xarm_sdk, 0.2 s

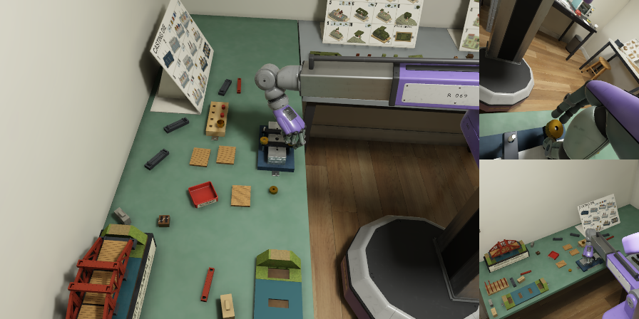R 635 -81 79, 0 0 -100, -76 65 0, 30, tips 15 25 122, 23 70 123, 6 70 123, -9 31 79, -18 33 70. Base. Camera 758 807 975, 3 -66 -75, -100 -7 2
arm.set_servo_cartesian([635.5, -80.8, 78.6, -179.9, 0.1, -130.4])
arm.set_gripper_position(274)
arm.move_thumb(15.3, 24.9, 122.0)
arm.move_index(23.4, 69.7, 122.9)
arm.move_middle(6.5, 70.1, 122.5)
arm.move_ring(-8.7, 31.3, 78.7)
arm.move_little(-17.9, 32.6, 70.3)
base.move(0.0, 0.0, 0.0)

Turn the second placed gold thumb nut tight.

arm.set_servo_cartesian([635.7, -81.0, 78.7, -180.2, 0.0, -131.0])
arm.set_gripper_position(240)
arm.move_thumb(15.3, 28.4, 122.0)
arm.move_index(23.4, 66.7, 122.9)
arm.move_middle(6.5, 67.6, 122.5)
arm.move_ring(-8.9, 31.3, 77.6)
arm.move_little(-17.6, 32.7, 70.3)
base.move(-0.1, 0.0, 0.0)
